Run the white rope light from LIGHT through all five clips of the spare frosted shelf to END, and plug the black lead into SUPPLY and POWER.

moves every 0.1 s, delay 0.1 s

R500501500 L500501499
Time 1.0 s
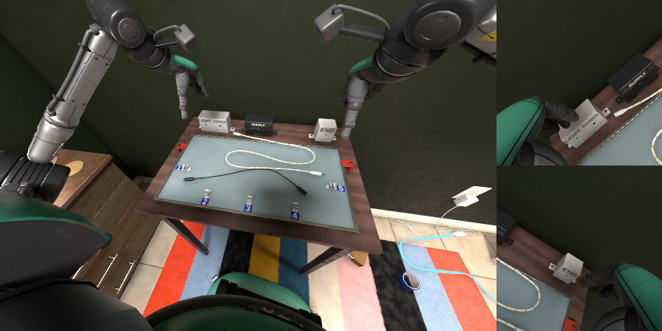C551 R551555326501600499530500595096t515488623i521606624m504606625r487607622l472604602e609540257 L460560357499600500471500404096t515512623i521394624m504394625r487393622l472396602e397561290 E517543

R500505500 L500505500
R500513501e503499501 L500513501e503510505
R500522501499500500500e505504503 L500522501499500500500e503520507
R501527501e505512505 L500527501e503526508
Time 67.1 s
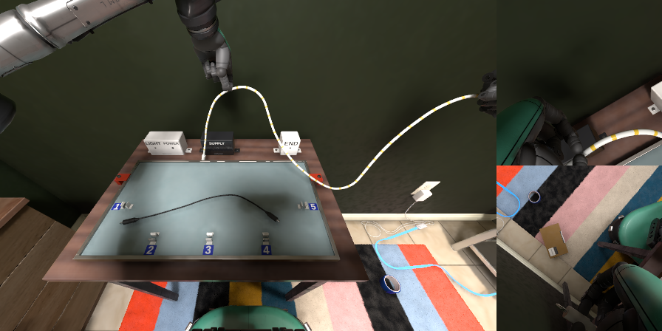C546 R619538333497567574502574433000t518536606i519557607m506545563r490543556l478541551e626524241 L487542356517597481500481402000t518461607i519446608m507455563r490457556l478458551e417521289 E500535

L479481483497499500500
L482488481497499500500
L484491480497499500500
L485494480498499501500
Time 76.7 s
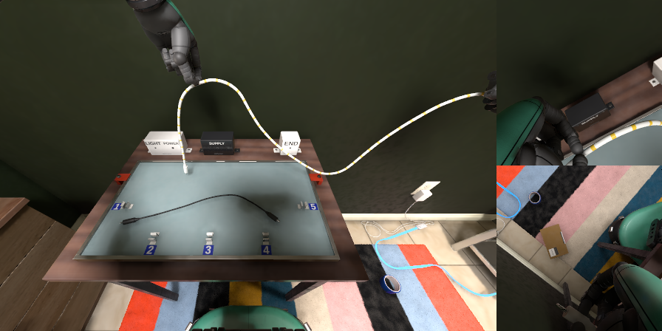C546 R621537332497567574502574433000t518536606i519557607m506545563r490543556l478541551e626524241 L473535340518595476502475403000t518461607i519446608m507455563r490457556l478458551e403519280 E500535

R513492498502500500500 L528529500502502500500
R513491497502500500500 L540526499503501500500
R513492497502500500500 L546527498503500500500
R513492497 L546529497503500501500
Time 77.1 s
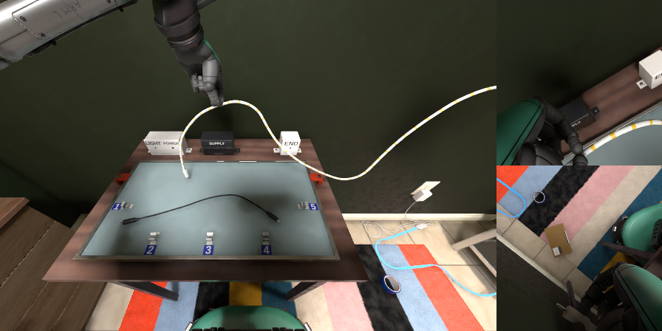C546 R626533331497564576502576436000t518536606i519557607m506545563r490543556l478541551e626524240 L486547340517596478500478403000t518461607i519446608m507455563r490457556l478458551e407523284 E500535

R513492497501500500500 L542534496504501501500
R512491497502500500500 L537538496505502502500
R512491497502500500500 L534541495505502502500
R513491497502500500500 L533542495504502502500
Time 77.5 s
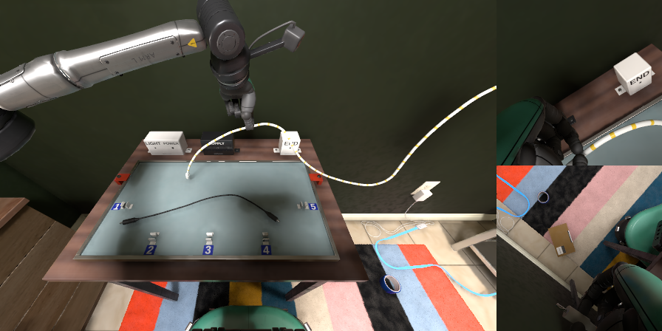C546 R632529330497563578502578437000t518536606i519557607m506545563r490543556l478541551e626523239 L503561339514598483498483401000t518461607i519446608m507455563r490457556l478458551e417526290 E500535

R513492498 L532543495504502502500
R513492498502500500500 L530545495505503503500
R512492497 L527547494506504503500
R512492497502501500500e498491501 L524547494505503503500
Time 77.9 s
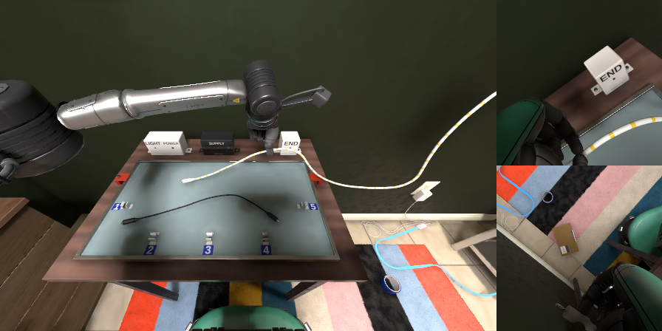C546 R637525330497561579502579439000t518536606i519557607m506545563r490543556l478541551e626522239 L516579337509599489495489401000t518461607i519446608m507455563r490457556l478458551e427532294 E500535

R512491497 L521544494505503504500
R513491497502500500500 L518540494504502504500
R513492497502500500500 L513535496503501504500
R512492497 L508530496502501503500
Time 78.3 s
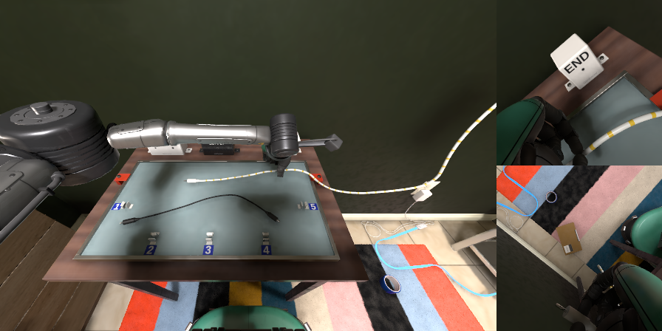C546 R643521329497559581502581441000t518536606i519557607m506545563r490543556l478541551e625521239 L525597335503600494492494400000t518461607i519446608m507455563r490457556l478458551e437539295 E500535

R510493497501500500500 L505523497502501502500
R507495498501500500500 L504517498502500502500
R504498499 L502510499
hold
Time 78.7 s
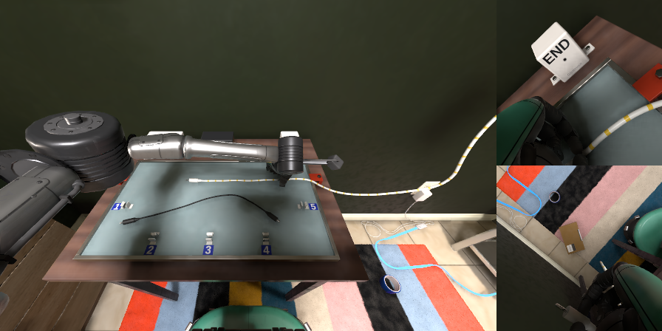C546 R647518328497558582502582442000t518536606i519557607m506545563r490543556l478541551e625519240 L527606334500600497491497400000t518461607i519446608m507455563r490457556l478458551e442543296 E500535

hold
L500501500
hold
hold
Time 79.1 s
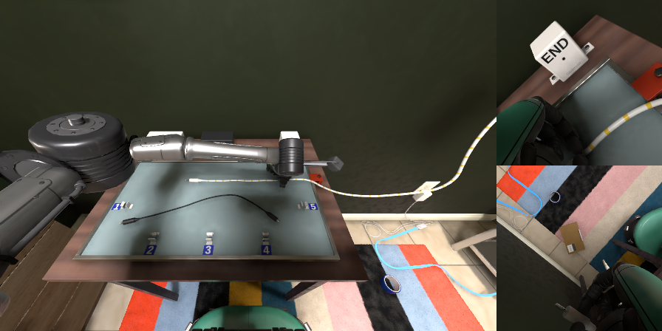C546 R647518328497558582502582442000t518536606i519557607m506545563r490543556l478541551e625519240 L527606334500600497492497400000t518461607i519446608m507455563r490457556l478458551e442543296 E500535

hold
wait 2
Lt503482487i504516489r500500501l500501500
Lt501492495i501506495m500499503r500500503l500501501
Lt500506498i499492499m500503506r500501506l501501504
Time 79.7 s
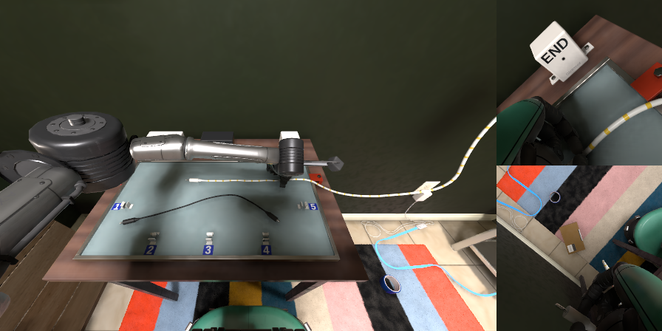C546 R647518328497558582502582442000t518536606i519557607m506545563r490543556l478541551e625519240 L527606334500600497492497400000t518461607i519446608m507455563r490457556l478458551e442543296 E500535

L500500500t500512500i499486500m500501510r500502506l501502505
Lt500515502i498486501
Lt500510502i499492501r500501502
Lt500503499m500500502r500500502l500500502
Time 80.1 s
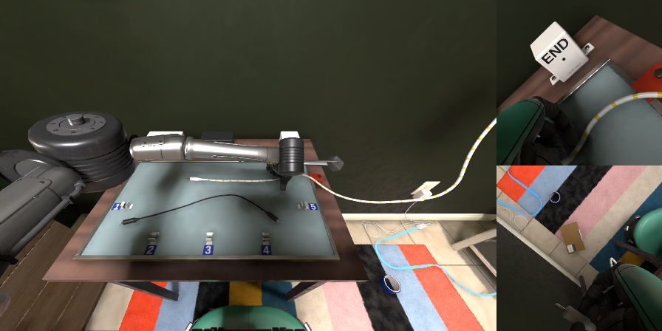C546 R647518328497558582502582442000t518536606i519557607m506545563r490543556l478541551e625519240 L527606334500600497492497400014t518473607i517433608m507456573r490459562l478460556e442543296 E500535

Li500501500r500500502
Li500501500r500500502
Rt501516493i504483487 Ll500500502
Lr500501501
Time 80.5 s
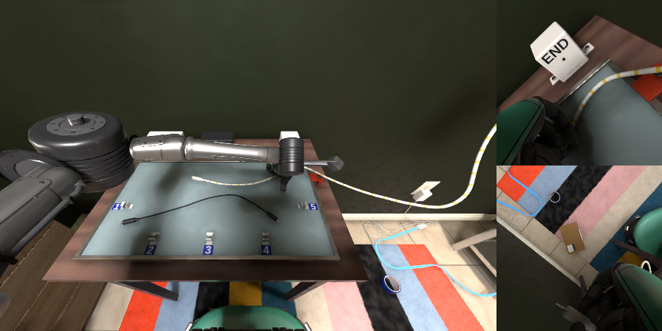C546 R647518328497558582502582442000t518536606i519557607m506545563r490543556l478541551e625519240 L527606334500600497491497400015t518474606i517432608m507457574r490459565l478460558e442543296 E500535

Lr500501501l501500501
L500498500l501500501
L500492500
L496486500499496500500
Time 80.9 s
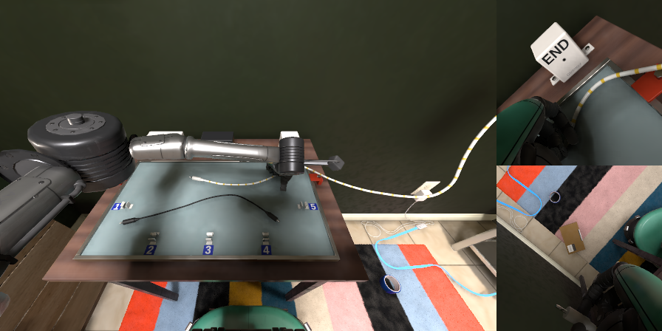C546 R647518328497558582502582442000t517536606i519557607m506545563r490543556l478541551e625519240 L527605334500600497491497400015t518474606i517433608m507457574r490460566l479461559e442543296 E500535

L488482500499487499500
L480483501498478498500
L474488501497470498500
L471493501497466498500
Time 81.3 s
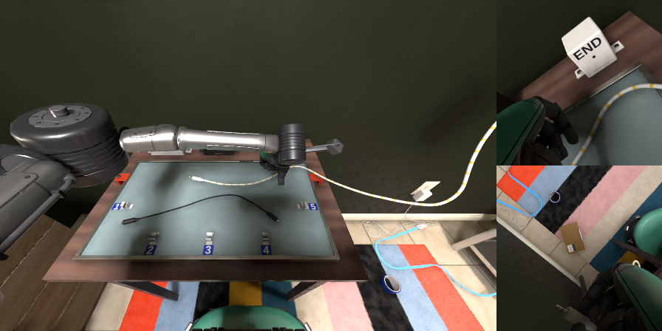C546 R647518328497558582502582442000t517535606i519557607m506545563r490543556l478541551e625519240 L522598334503600495514494401015t518474606i517433608m507457574r490460566l479461560e440540296 E500535

L470495501497465498500
L469495500496464498500
L469495500496464498500e493496499
L469496500497464498500e494485500
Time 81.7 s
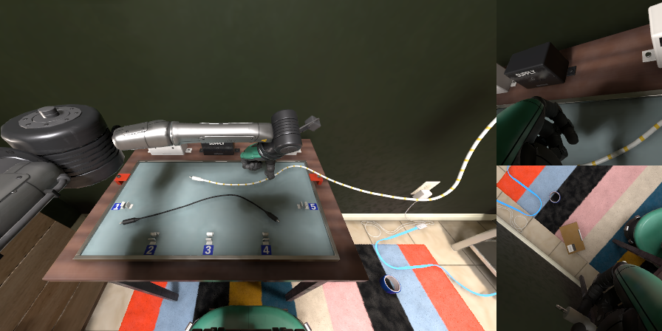C546 R647518328497558582502582442000t517535606i519557607m506545563r490543556l478541551e625519240 L509595334510599493560488421015t518474606i517433608m507457574r490460566l479461560e438540296 E500535

L469497500497464498500e494474500
L470498500497464499500e495471499
L471498500497464500500e497471498
L471499500496464500500e497471497
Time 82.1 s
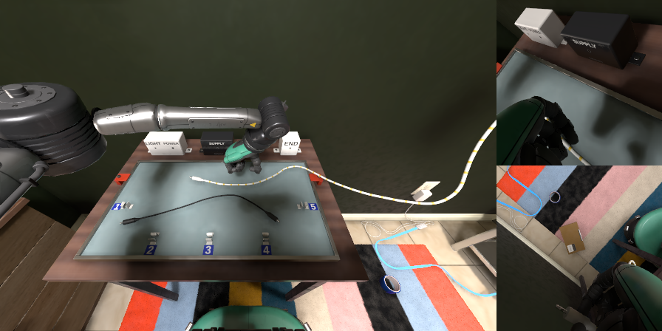C546 R647518328497558582502582442000t517535606i519557607m506545563r490543556l478541551e625519240 L497594334516599496591483462015t518474606i517433608m507457574r490460566l479461560e435534295 E500535

L472500500497465501500e499473497
L473501500497465501500e499478497
L474503499497465502500e498488498
L475504500497464502500e497491498
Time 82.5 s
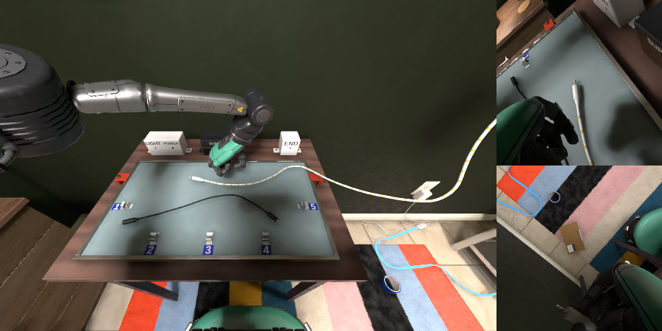C546 R647518328497558582502582442000t517535606i519557607m506545563r490543556l478541551e625519240 L485593334517599501598483513015t518474606i517433608m507457574r490460566l479461560e434524294 E500535

L475505500497465503500
L476505500497465503500
L476507499496465504500
L477507500497465504500
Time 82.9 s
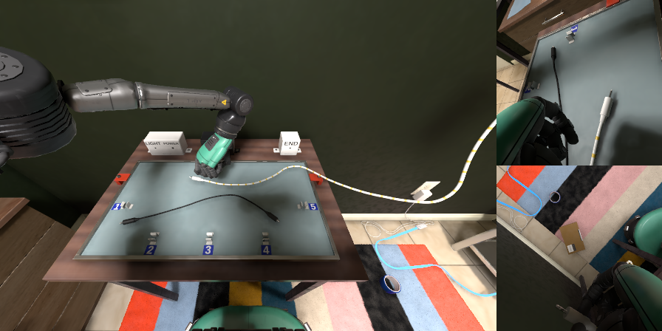C546 R647518328497558582502582442000t517535606i519557607m506545563r490543556l478541551e625519240 L475595334512599504579488561015t518474606i517433608m507457574r490460566l479461560e432524294 E500535

L477507500497465504500
L477507501497465504500
L477508500496465504500
L478507500497468504500
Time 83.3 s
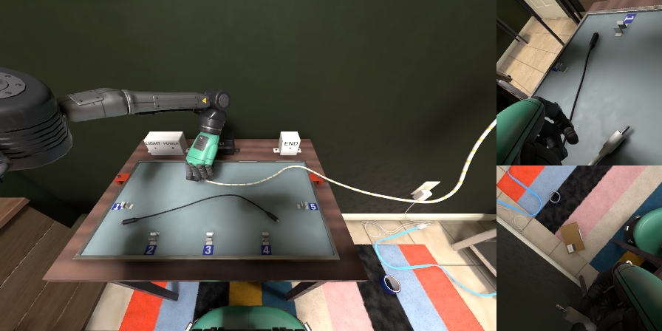C546 R647518328497558582502582442000t517535606i519557607m506545563r490543556l478541551e625519240 L465598334504600503539496592015t518474606i517433608m507457574r490460566l479461560e427529294 E500535

L482506500498474503500
L488504500498482502500
L495503500499491501500
L499502500
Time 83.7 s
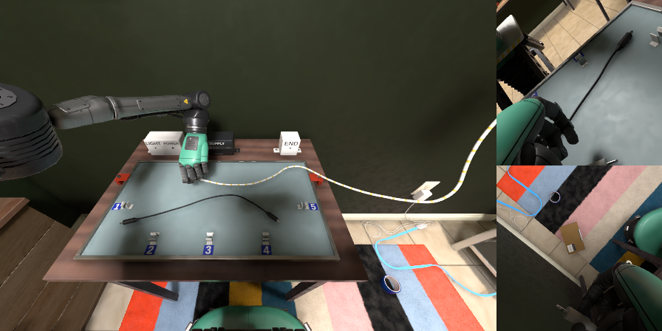C546 R647518328497558582502582442000t517535606i519557607m506545563r490543556l478541551e625519240 L458600334500600500506500600015t518474606i517433608m507457574r490460566l479461560e422532292 E500535

hold
hold
Rt503516492 L502507502500507500500
L503514503500514500500e513499504
L504519503500516500500
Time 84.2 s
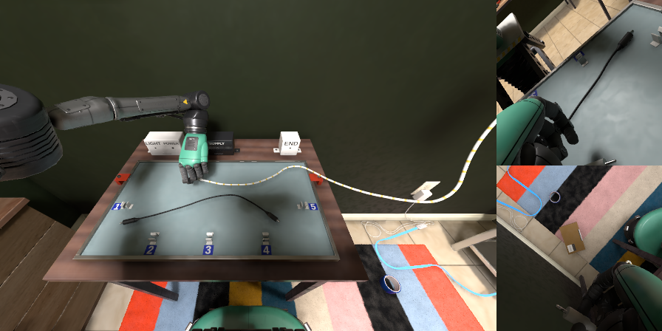C546 R647518328497558582502582442000t517535606i519557607m506545563r490543556l478541551e625519240 L458601334500600500508500600015t518474606i517433608m507457574r490460566l479461560e423533293 E500535

L504518503500513500500
L502516502500507500500
L500511501
hold
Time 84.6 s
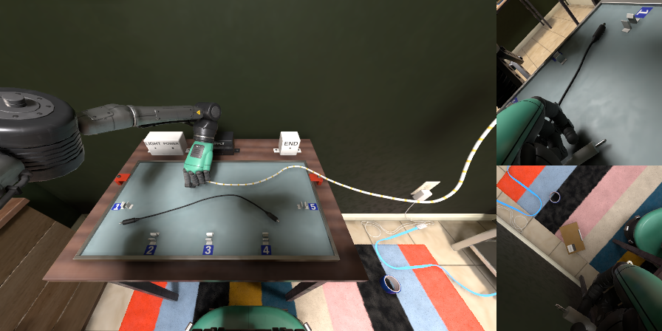C546 R647518328497558582502582442000t518535606i519557607m506545563r490543556l478541551e625519240 L460608335500600500526501597015t518474606i517433608m507457574r490460566l479461560e428535294 E500535

hold
L500502500
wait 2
Lt500498501i500502501
L500503500t500495500i501504500
Li501505500
Li501505500
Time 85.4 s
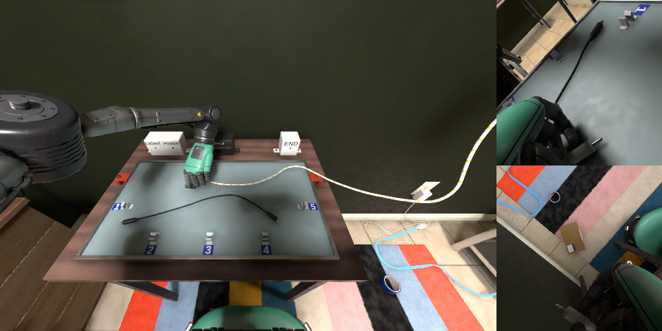C546 R647518328497558582502582442000t518535606i519557607m506545563r490543556l478541551e625519240 L459609336500600500526500597012t518473606i517434608m507457574r490460566l479461560e428536294 E500535

Lt500498500i500504500
Li500504501
Lt500498501i500504501
Lt500497501i500504501
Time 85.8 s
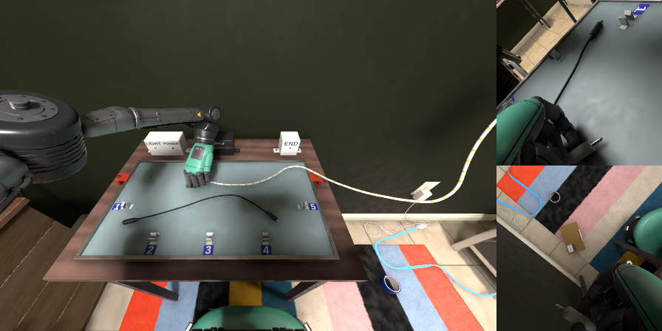C546 R647518328497558582502582442000t518535606i519557607m506545563r490543556l478541551e625519240 L459609336500600500526500597006t518469606i518439607m507457574r490460566l479461560e428536294 E500535

Lt500496500i500505500
Lt500496500i500502500
Lt501497498i501503498
Lt501490494i502510494m500500497r500500498l500500498
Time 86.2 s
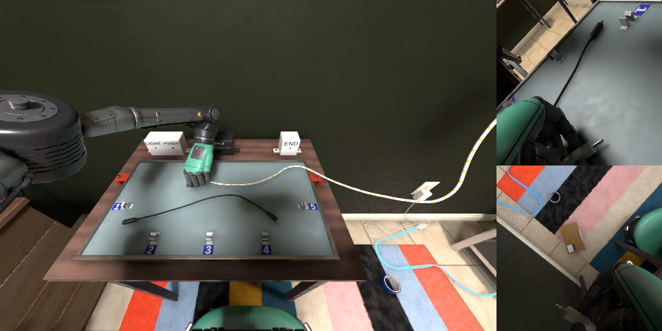C546 R647518328497558582502582442000t518535606i519557607m506545563r490543556l478541551e625519240 L459609336500600500526500597003t517467607i518442608m507457574r490460566l479461560e428536294 E500535

Lt502484490i503516490r500500497
Lt502483490i503516490m500500497l501500497
Lt502483491i503517490m500500497r500500497
Lm500500497r500500497l501499498
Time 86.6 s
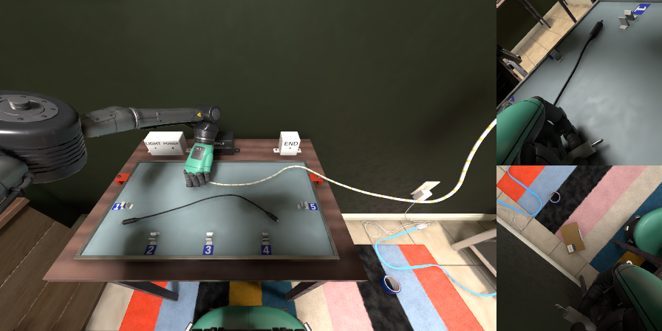C546 R647518328497558582502582442000t518535606i519557607m506545563r490543556l478541551e625519240 L460609336500600500526500597000t518465605i519443606m507457571r490460563l479460557e428536294 E500535

Lm500500497l500500498
Lm500500497r500500497l500500498
hold
Lm500500497r500499497l500499498
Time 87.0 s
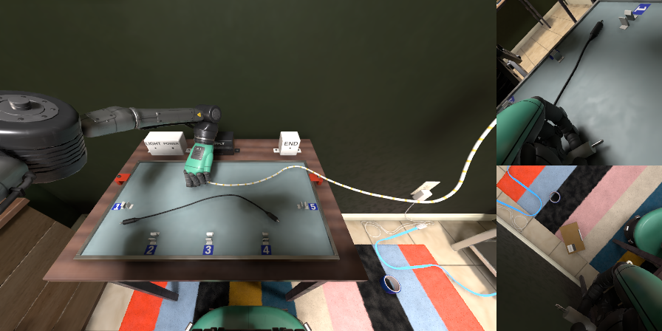C546 R647518328497558582502582442000t518535606i519557607m506545563r490543556l478541551e625519240 L460609336500600500526500597000t517464605i519443607m507457567r490460560l479460554e428536294 E500535

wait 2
R500502500 L500502500m500499498r500499498l500499498
R500506502 L500498500
R499512505499500500500 L497493500500502499500
R499518507498500500500 L485487501500511499500m500499499r499498499
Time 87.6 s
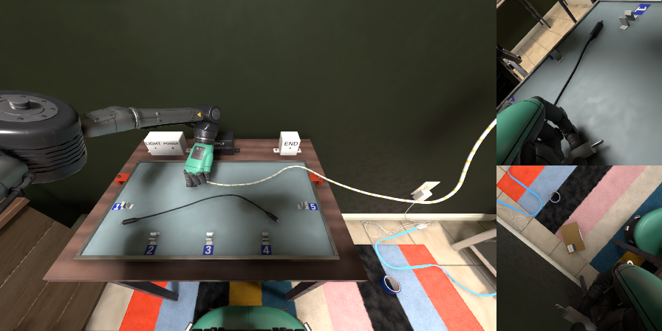C546 R647519328497558582502582442000t518535606i519557607m506545563r490543556l478541551e625520240 L460608335500600500526500597000t517464605i519443607m507456563r490459557l478459551e428536294 E500535

R499522508498500500500 L471485502500521500500
R499524508497500500500 L460487502500528500500
R499524509497500500500 L455490502500531500500
R499523509497500500500 L454493503499533501500
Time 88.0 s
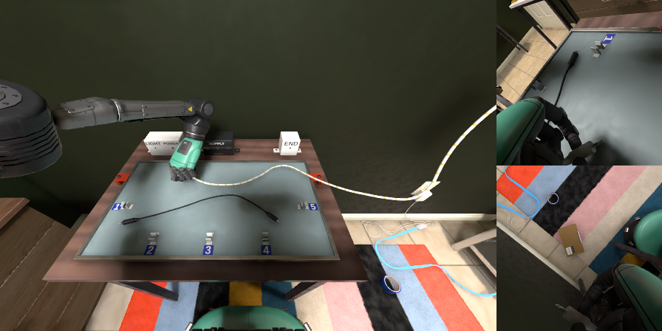C546 R647527331497560580502580440000t518535606i519557607m506545563r490543556l478541551e625521241 L449603336500600500551500586000t517464605i519443607m507455562r490457556l478458551e421530292 E500535

R499524509498500500500 L456496504499533502500e475481486
R499524509498500500500 L458500504499533503500e477483486
R500524508497500500500 L460503505499533503500e477486485
R499523508497500500500 L461506506498533504500
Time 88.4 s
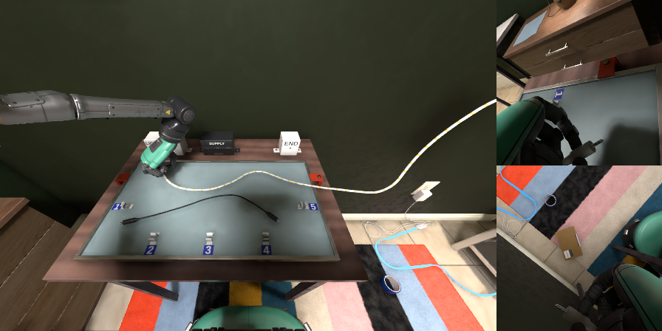C546 R647537335497563577502577437000t518535606i519557607m506545563r490543556l478541551e625523242 L430601337498600500585502553000t517464605i519443607m507455562r490457556l478458551e411524286 E500535

R499523509498500500500 L463508506498532504500
R499520508498500500500 L469507506499527503500
R500516506 L477506504500521503500e479501484
R500509502499500500500 L487504502500512502500e485505489
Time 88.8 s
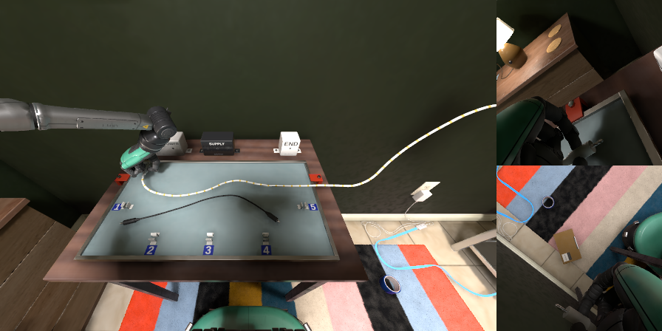C546 R647547339497566575502575434000t518535606i519557607m506545563r490543556l478541551e625524245 L415603340493600499599507511000t517464605i519443607m507455562r490457556l478458551e401522280 E500535

R500504500 Le493500494
hold
hold
L500501500
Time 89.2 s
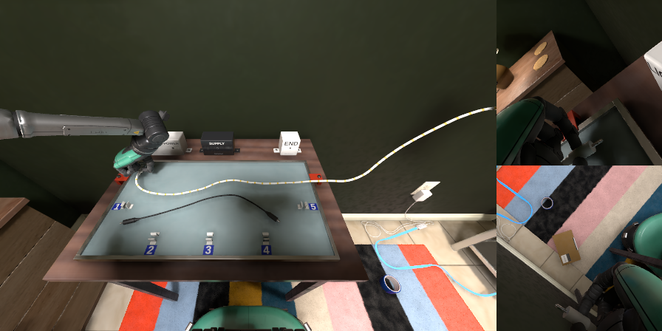C546 R647548340497567574502574433000t518535606i519557607m506545563r490543556l478541551e624524245 L412603341491600500600509500000t518464605i519443607m507455562r490457556l478458551e398523278 E500535

hold
hold
hold
hold
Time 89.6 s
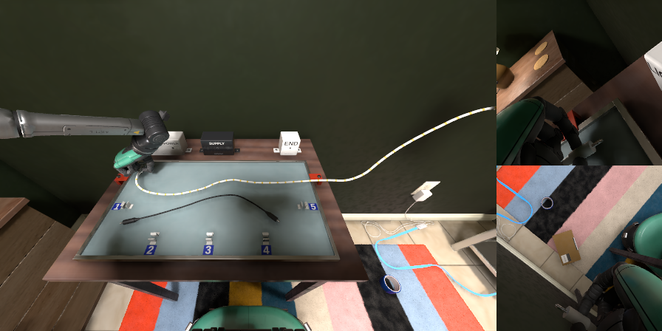C546 R647548340497567574502574433000t518535606i519557607m506545563r490543556l478541551e624524245 L412603341491600500600509500000t518464605i519443607m507455562r490457556l478458551e398523278 E500535

Lt504484491i503517489
L500501506
L500502517500499500500
L500503530499498500500
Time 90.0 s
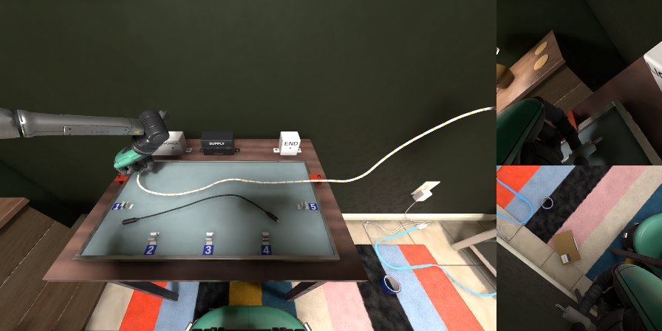C546 R647548340498567574502574433000t518535606i519557607m506545563r490543556l478541551e624524245 L412603341491600500600509500001t520465605i519444607m507455562r490457556l478458551e399523278 E500535

L501504542499497500500
L501503543499497500500
L501502532
L500501519
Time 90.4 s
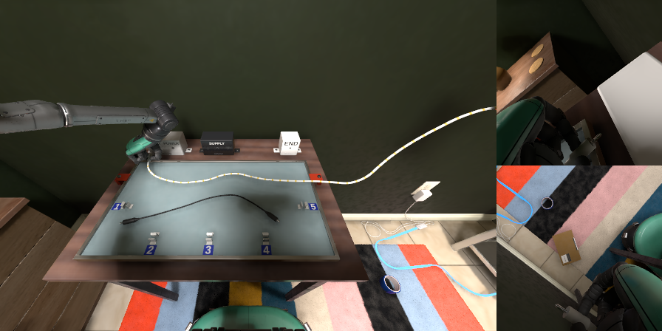C546 R647548339498567574502574433000t518535606i519557607m506545563r490543556l478541551e624524245 L412604356491600497600509504001t521465606i519444607m507455562r490457556l478458551e410528286 E500535

L499501510
L499501506
hold
L500501505t501483491
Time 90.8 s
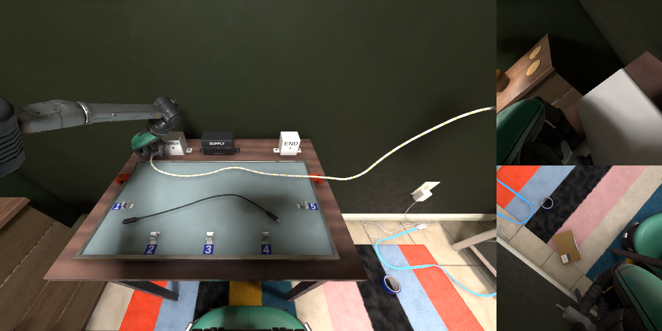C546 R647548340498567574502574433000t518535606i519557607m506545563r490543556l478541551e624524246 L412605362491600497599509505001t520465606i519444607m507455562r490457556l478458551e414530290 E500535

hold
hold
hold
hold
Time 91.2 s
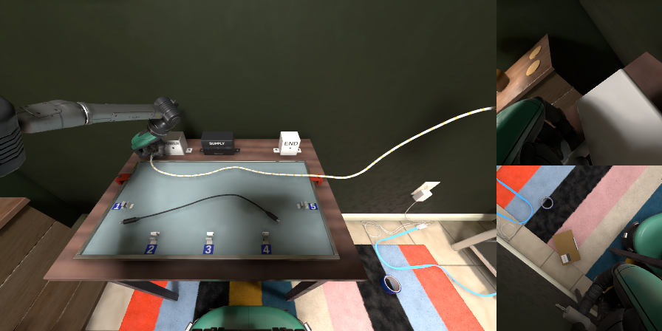C546 R647548340497567574502574433000t518535606i519557607m506545563r490543556l478541551e624524246 L412605362491600497599509505001t519465606i519443607m507455562r490457556l478458551e414530290 E500535

hold
hold
hold
hold
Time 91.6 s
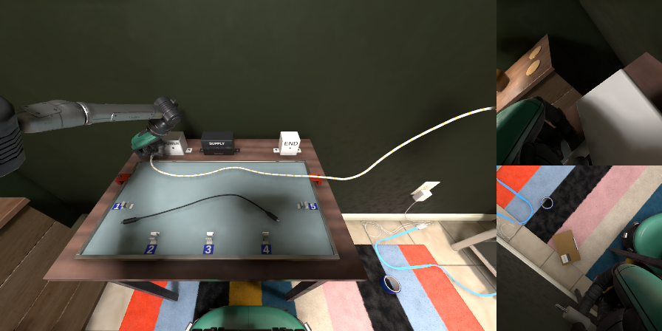C546 R647548340497567574502574433000t518535606i519557607m506545563r490543556l478541551e624524246 L412605362491600498599509505001t518465606i519443608m507455562r490457556l478458551e414530290 E500535

hold
hold
hold
hold
